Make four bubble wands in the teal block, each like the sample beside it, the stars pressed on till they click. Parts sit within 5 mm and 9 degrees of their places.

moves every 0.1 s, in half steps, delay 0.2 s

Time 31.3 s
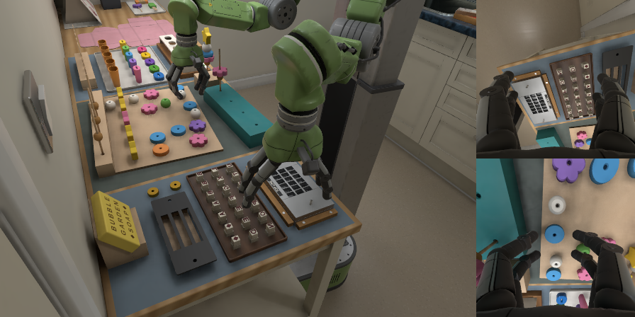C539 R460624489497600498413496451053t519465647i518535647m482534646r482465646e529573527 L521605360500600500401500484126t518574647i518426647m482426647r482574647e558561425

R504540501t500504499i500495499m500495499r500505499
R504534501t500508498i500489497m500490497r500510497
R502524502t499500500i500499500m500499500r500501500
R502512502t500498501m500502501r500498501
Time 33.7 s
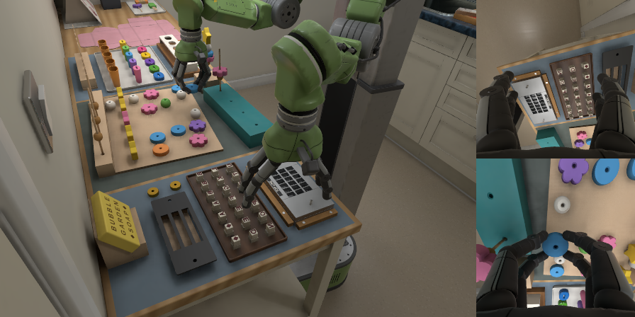C539 R464619490495600498413495451021t519482646i518519646m482519646r482480646e532572529 L521605360500600500401500484126t518574647i518426647m482426647r482574647e558561425

R528406516e515438508
R532414519e522432513
R541434522e534446519
R548458527e541470524
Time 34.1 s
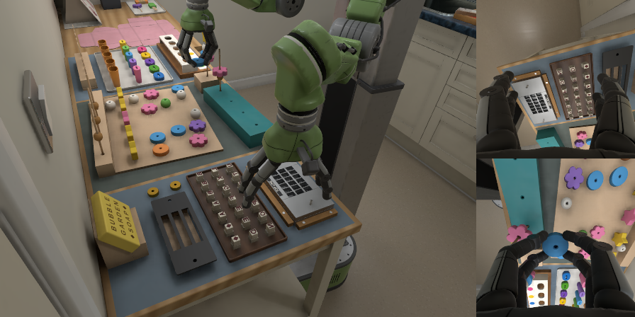C539 R469598493495600497413494451021t519482646i518519646m482519646r482480646e535563531 L521605360500600500401500484126t518574647i518426647m482426647r482574647e558561425

R554480530
R554496532
R543504527500498500500
R528506516
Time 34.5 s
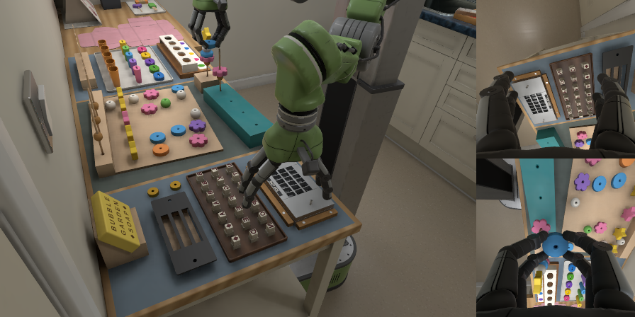C539 R478588499495600497413494451021t519482646i518519646m482519646r482480646e543555536 L521605360500600500401500484126t518574647i518426647m482426647r482574647e558561425

R515506508
hold
hold
hold
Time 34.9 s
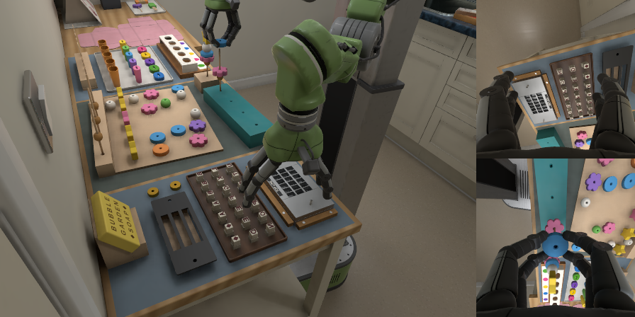C539 R485589502495600497413494450021t519482646i518519646m482519646r482480646e550556540 L521605360500600500401500484126t518574647i518426647m482426647r482574647e558561425

R496504499500502498500
R494508497501502496500
R496512497
R500514500
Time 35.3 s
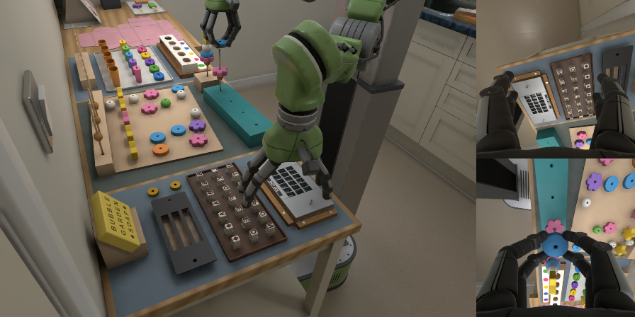C539 R485589502495600497413495451021t519482646i518519646m482519646r482480646e549556539 L521605360500600500401500484126t518574647i518426647m482426647r482574647e558561425

R500520500
R502526502
R502538502
R502548502
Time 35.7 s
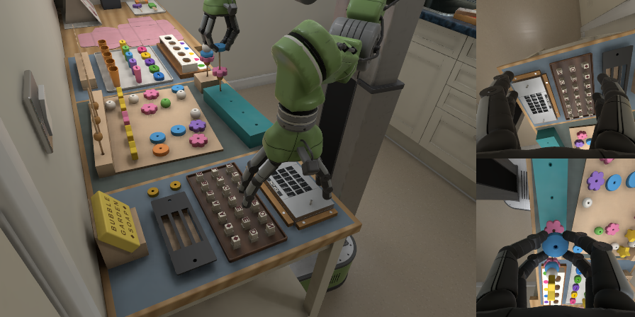C539 R484593502497600498413496451021t519482646i518518646m482519646r482480646e548558539 L521605360500600500401500484126t518574647i518426647m482426647r482574647e558561425

R502550502i501480492m501479491r501521492
R502548502
R502536502
R502524502
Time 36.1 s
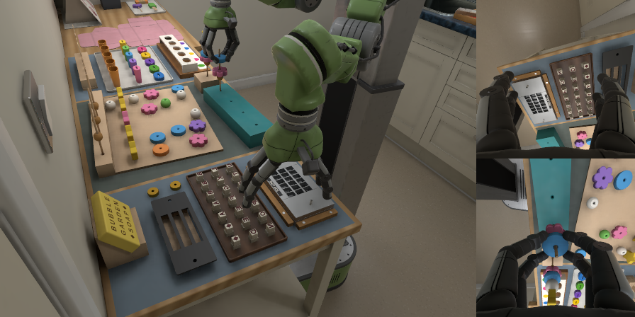C539 R484602502497600498413496451021t519482646i518519646m482519646r482480646e550564540 L521605360500600500401500484126t518574647i518426647m482426647r482574647e558561425

R502510502
hold
hold
Rt499511496i501485495m501484494r501516494
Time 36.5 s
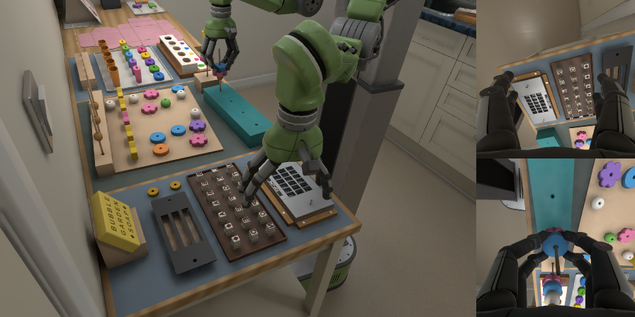C539 R484608502497600498413496451021t519482646i518519646m482519646r482480646e551567540 L521605360500600500401500484126t518574647i518426647m482426647r482574647e558561425

R502498502t500504499i500495499m500494499r500506499
R502496502t500499500i500501500m500501500r500499500
Rt500499500r500499500
R502496502t500498499i500501499m500501499r500499499
R502492500t500498500i500501500m500502500r500498500
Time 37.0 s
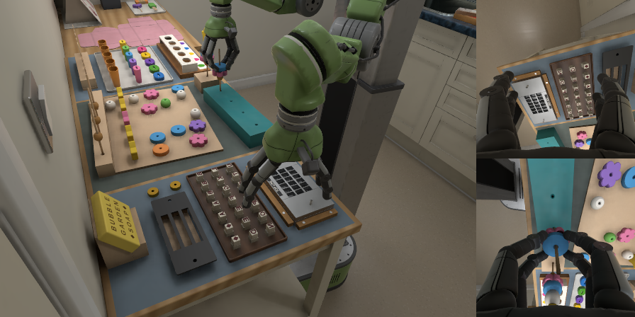C539 R484608502497600498413496451023t519481646i518520646m482520646r482479646e551566540 L521605360500600500401500484126t518574647i518426647m482426647r482574647e558561425

R500476500500500502500t500494500i500505500m500505500r500494500
R500454502t499488500i500513500m500513500r500487500
R502430502499500504500t499489500r500489500e498460500
R502416500497500504500i500508500m500507500r500494500
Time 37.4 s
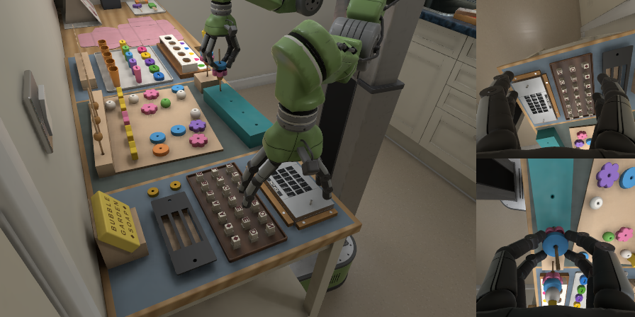C539 R484605502496600498413495451029t519477646i518523646m482523646r482476646e550566540 L521605360500600500401500484126t518574647i518426647m482426647r482574647e558561425

R499426496
R494448489500500502500
R482474473500498500500
R468496455503496496500
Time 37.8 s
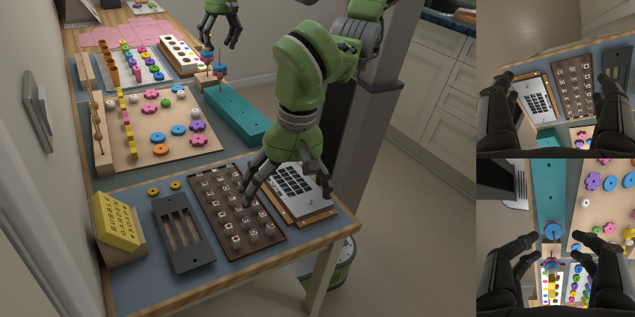C539 R484590502494600496413493451051t518466646i518534646m482534646r482466646e549557539 L521605360500600500401500484126t518574647i518426647m482426647r482574647e558561425

R457522435503494494500
R449542424501492496500e428518455
R449558424500492498500e436526456 Le500498500
R454570428498494502500
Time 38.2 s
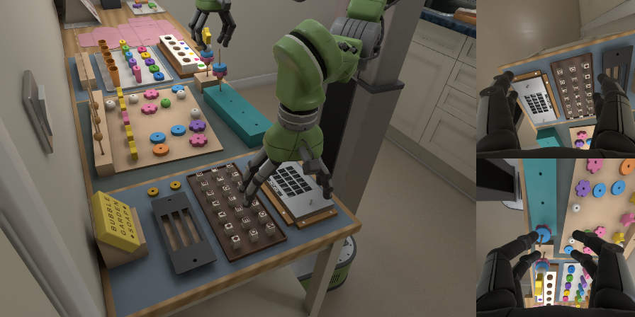C539 R478588492496600498414496449052t518466646i518534646m482534646r482466646e539555534 L521605360500600500401500484126t518574647i518426647m482426647r482574647e558561425

R464584444498494502500e464544470 Le500496500
R475594462498492502500
R489596480498492502500
R497588493496494501500
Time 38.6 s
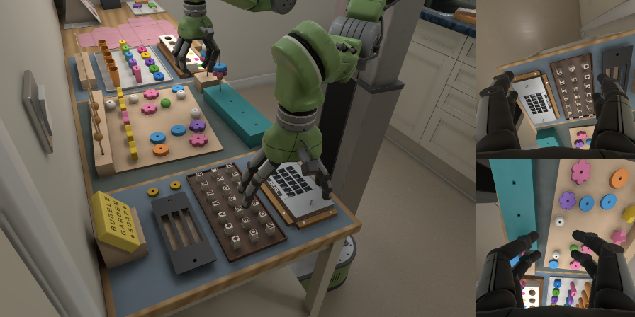C539 R468603477498600499417497444052t518466646i518534646m482534646r482466646e527562525 L521605360500600500401500484126t518574647i518426647m482426647r482574647e558560425

R500564502498496502500
R501540504
R502520502498498502500
hold
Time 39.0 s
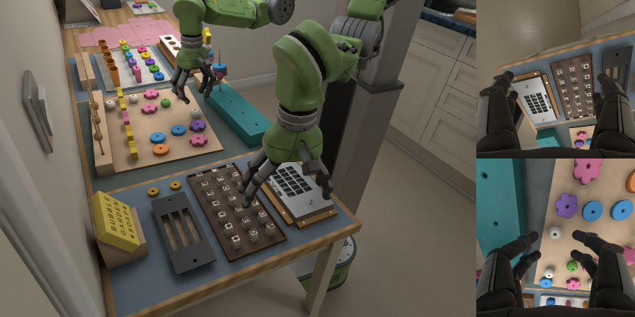C539 R466621475498600498420497441052t518466646i518534646m482534646r482466646e526569525 L521605360500600500401500484126t518574647i518426647m482426647r482574647e558560425

hold
hold
R502516502500500502500t500502500i500498500m500498500r500502500
R504532503497500504500t500508500i500492500m500492500r500508500
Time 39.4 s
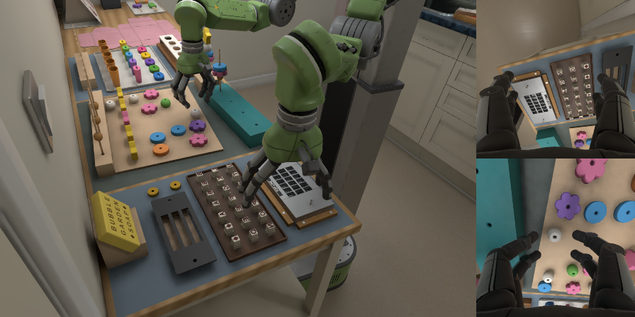C539 R466623475497600498420496440052t518466646i518534646m482534646r482466646e527570525 L521605360500600500401500484126t518574647i518426647m482426647r482574647e558560425

R504540503t500511500i500489500m500489500r500511500
R502540502t500503499i500494499m500494499r500506499
R502536502t500500501i500500501m500500501r500500501
R502526502t500502501i500497501m500498501r500503501
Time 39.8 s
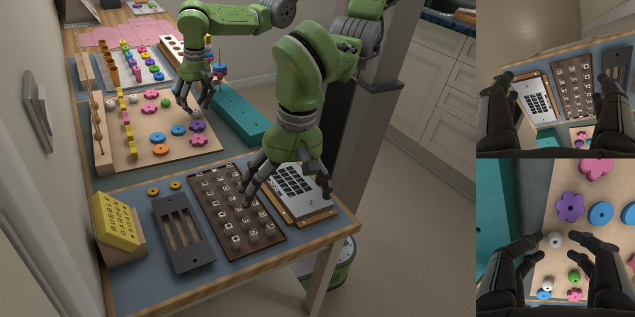C539 R467630475496600497420495440035t518475646i518526646m482526646r482474646e528572526 L521605360500600500401500484126t518574647i518426647m482426647r482574647e558560425

R502512502t500506499i500492498m500492498r500508498
Rt500502500i500498500m500498500r500502500
Rt500503499i500497499m500496499r500504499
Rt500507498i500490497m500490497r500510497
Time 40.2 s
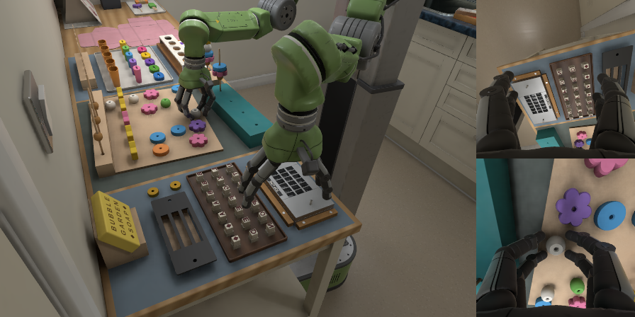C539 R466635475496600497420495440027t518478646i518521646m482521646r482479646e528574527 L521605360500600500401500484126t518574647i518426647m482426647r482574647e558560425

Rt500501501i500499501m500499501r500501501
R502500502t500502502i500499502m500499502r500501502
R502502502t500502501i500499502m500499502r500501502
R502502502t500505500i500496500m500496500r500504500
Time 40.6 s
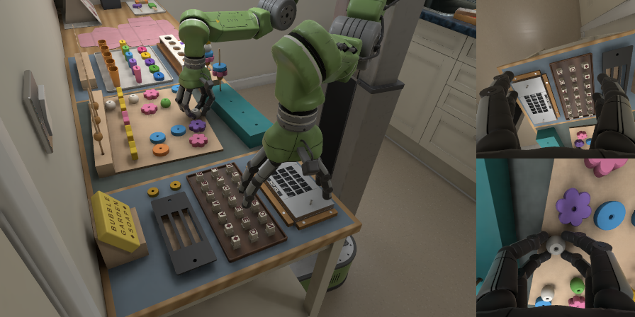C539 R467635475496600496420494440021t518481646i518518645m482517646r482483645e528574527 L521605360500600500401500484126t518574647i518426647m482426647r482574647e558560425

Rt500506500i500495500m500495500r500505500
Rt500505500i500495500m500495500r500505500
Rt500505500i500495500m500495500r500505500
Rt500503498i500496498m500496498r500504498
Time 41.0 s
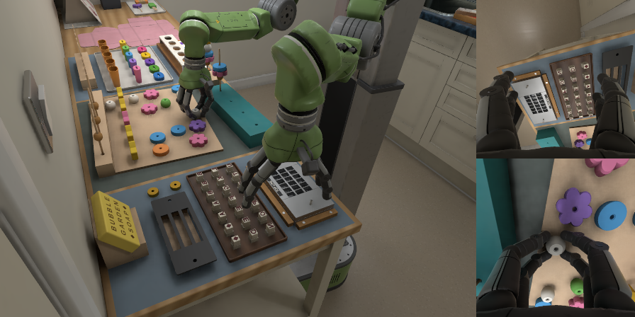C539 R467635475496600496420494440013t518486647i518515647m482514647r482486647e528574527 L521605360500600500401500484126t518574647i518426647m482426647r482574647e558560425

Rt500506497i500491496m500490496r500509496
Rt500510495i500485493m500485493r500514493
R502496502r500514494
R502478502
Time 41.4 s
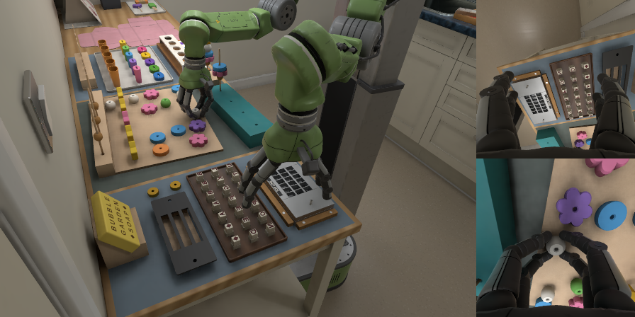C539 R467635475496600497420494440009t518488646i518513646m482512646r482488646e528574527 L521605360500600500401500484126t518574647i518426647m482426647r482574647e558560425

R503454505m500490496
R512428514500504500500
R518410527500506500500
R523400536500506500500
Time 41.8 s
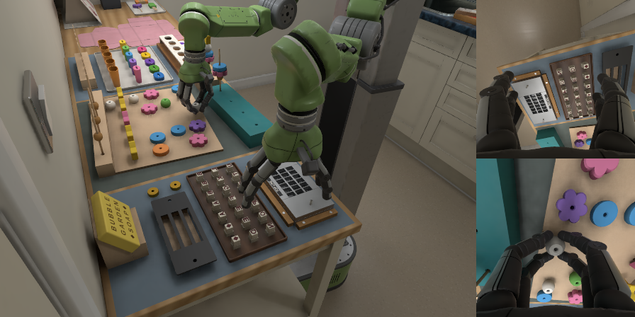C539 R467629475495600496420494440006t519489646i518511645m482510645r482490645e529573527 L521605360500600500401500484126t518574647i518426647m482426647r482574647e558560425

R527394538500506500500
R527394538502508498500
R528398541502508498500
R531410547502508498500
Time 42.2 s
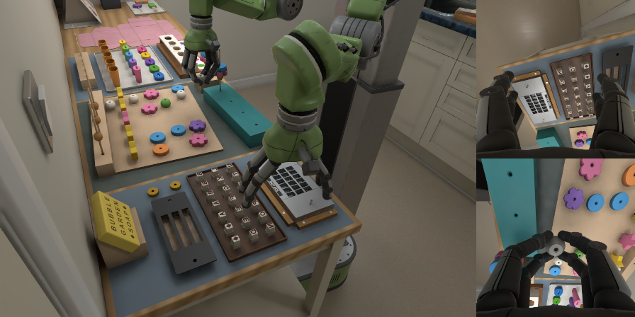C539 R472607483494600496417493444006t519489646i518511645m482510645r482490645e533567530 L521605360500600500401500484126t518574647i518426647m482426647r482574647e558560425

R536428554500506498500
R543454561500506498500
R545476565502506498500
R534492554
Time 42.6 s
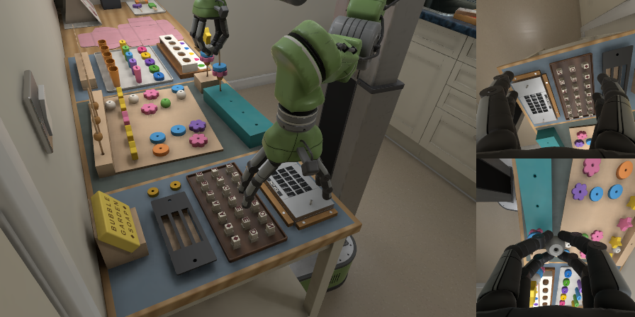C539 R478590493495600496415493448006t519489646i518511645m482510645r482490645e539557535 L521605360500600500401500484126t518574647i518426647m482426647r482574647e558560425

R523500534502504500500
R512502516
R503502507
hold
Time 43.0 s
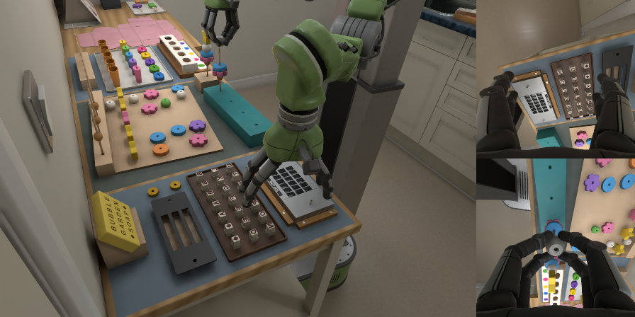C539 R485588502494600497413493451006t519489646i518511645m482510645r482490645e549555540 L521605360500600500401500484126t518574647i518426647m482426647r482574647e558560425

R500500500500500498500
hold
R502500502
Ri501488495m501490496r501511496
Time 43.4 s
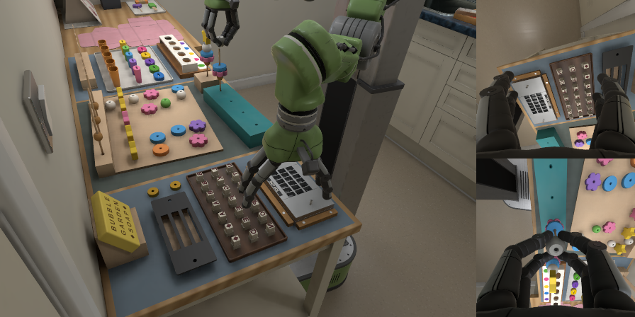C539 R485588502495600497413494451006t519489646i518511645m482510645r482490645e550555540 L521605360500600500401500484126t518574647i518426647m482426647r482574647e558560425

R498504502498500498500
R496510499499498496500i501488495m501490496r501511496
R496514499i501487494m501490495r501511495
R500516500t498508497i501487495m501490496r501511495
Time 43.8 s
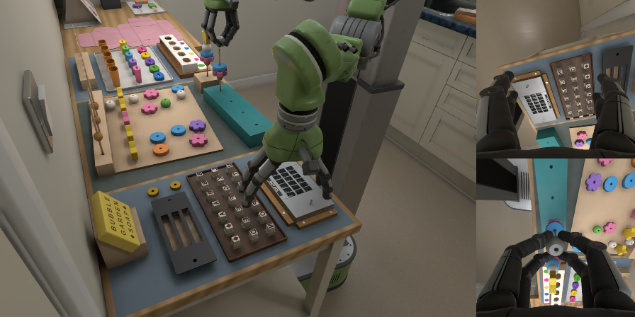C539 R485589502496600497413495451006t519489646i518511645m482510645r482490646e549555539 L521605360500600500401500484126t518574647i518426647m482426647r482574647e558560425

R502522502i501488495m501490496r501511495
R502532502i501488495m501490496r501511496
R504544503i501488494m501490495r501511495
R503550505i501487494m501490495r501511495
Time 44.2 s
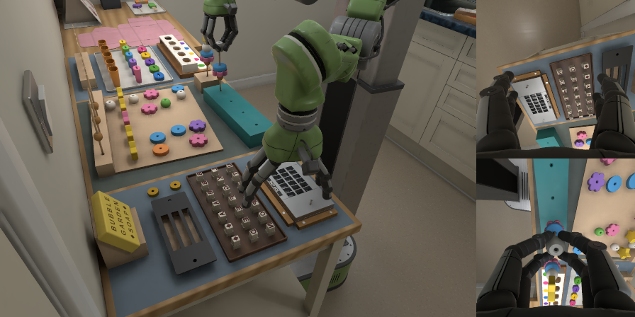C539 R484593502497600497413496450006t519489646i518511646m482510645r482490645e549557539 L521605360500600500401500484126t518574647i518426647m482426647r482574647e558560425

R503542505i501488494m501490495r501511495
R502530502i501488495m502490496r502510496
R502516502i502488495m502490496r502510495
R502504502i502488495m502490496r502510495
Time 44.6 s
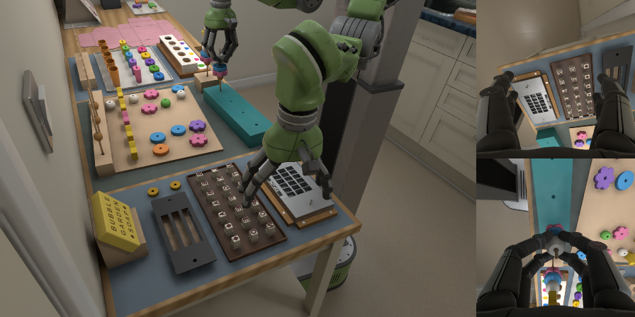C539 R485602502497600497413496450006t519489646i518511645m482510645r482490645e550563539 L521605360500600500401500484126t518574647i518426647m482426647r482574647e558560425

Ri502488495m502490496r502510495
Ri502488495m502490496r502510496
Rt499506497i501491496m501492497r501508497
Rt500502499i500497499m500497499r500503499
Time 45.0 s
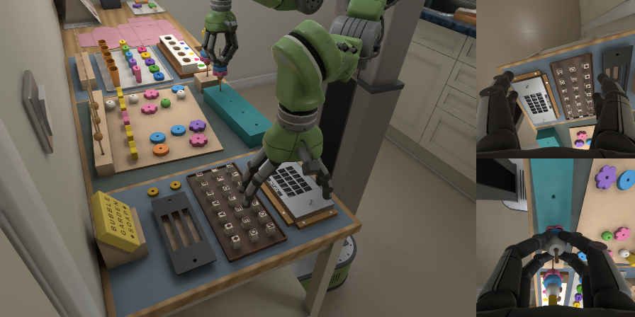C539 R485604502497600497413496450006t519489646i518512645m482510645r482490645e551565540 L521605360500600500401500484126t518574647i518426647m482426647r482574647e558560425

R502498502t500499500i500501500m500501500r500499500
Rt500499500i500501500m500501500
Rt499498500i500501500m500502500r500498500
Rt499497500i500502500m500502500r500498500
